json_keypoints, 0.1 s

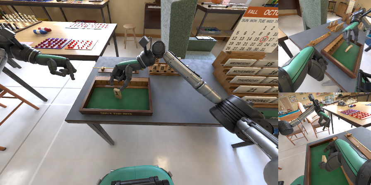R 505 57 92, -60 44 -67, 60 80 -2, 24, tips 15 19 124, 15 74 125, 6 43 74, -10 40 66, -21 39 60. L 573 272 84, -53 -48 -70, -75 65 13, 0, tips 21 -44 81, 18 -48 125, 6 -43 74, -10 -40 66, -22 -39 60. Base. Head -5 33. Camera 220 -8 387, 63 -7 -77, -8 -100 3
{"right": {"points": [576.8, 5.0, 172.2, 491.6, 39.4, 91.9, 518.3, 75.0, 91.2], "thumb": [14.8, 19.4, 124.2], "index": [14.9, 74.2, 125.4], "middle": [6.4, 43.5, 74.1], "ring": [-9.7, 40.0, 65.5], "little": [-21.0, 38.8, 59.6]}, "left": {"points": [636.9, 329.7, 168.1, 565.8, 278.9, 85.2, 580.9, 266.0, 82.6], "thumb": [21.0, -44.0, 80.5], "index": [17.5, -48.1, 124.7], "middle": [6.2, -43.2, 74.3], "ring": [-9.6, -40.3, 66.1], "little": [-22.0, -38.5, 59.8]}, "base": [0.0, 0.0, 0.000], "head": [-0.086, 0.574]}

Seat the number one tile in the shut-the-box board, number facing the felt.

{"right": {"points": [565.5, -3.5, 177.8, 487.8, 42.1, 95.5, 520.3, 72.9, 94.1], "thumb": [14.9, 19.6, 124.2], "index": [14.9, 74.1, 125.4], "middle": [6.3, 43.6, 73.9], "ring": [-9.7, 40.2, 65.2], "little": [-21.0, 39.4, 58.9]}, "left": {"points": [636.8, 329.6, 168.3, 565.8, 278.9, 85.3, 580.8, 266.0, 82.7], "thumb": [21.4, -44.3, 80.6], "index": [17.1, -48.1, 124.2], "middle": [6.2, -43.2, 74.2], "ring": [-9.6, -40.4, 66.0], "little": [-22.0, -38.6, 59.7]}}
